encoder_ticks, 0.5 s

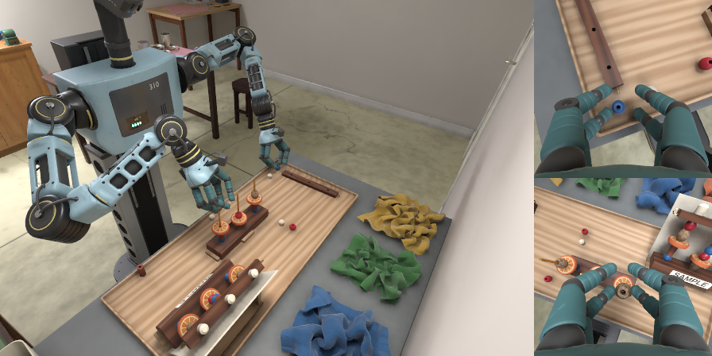R joints 58 33 -50 121 50 -100 135, 493 -81 191, 48 17 -86, 33 -94 0, 13, tips 19 -15 130, 19 14 130, -19 18 131, -19 -18 131. L joints 29 101 -59 136 56 -35 124, 396 313 43, 48 -18 -86, -35 -94 0, 29, tips 19 23 131, 19 -22 131, -19 -23 131, -19 23 131. Torso joints 658. Base. Camera 910 -486 736, -45 64 -63, 81 59 2
2707,2427,1480,3421,2621,911,3590,13,19,-15,130,19,14,130,-19,18,131,-19,-18,131,2382,3194,1376,3593,2684,1648,3463,29,19,23,131,19,-22,131,-19,-23,131,-19,23,131,658,0,0,2048

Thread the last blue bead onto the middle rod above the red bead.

2632,2451,1441,3424,2550,985,3585,13,19,-16,130,19,14,130,-19,14,130,-19,-14,130,2375,3162,1377,3558,2681,1647,3447,31,19,24,131,19,-24,131,-19,-24,131,-19,24,131,658,0,0,2048
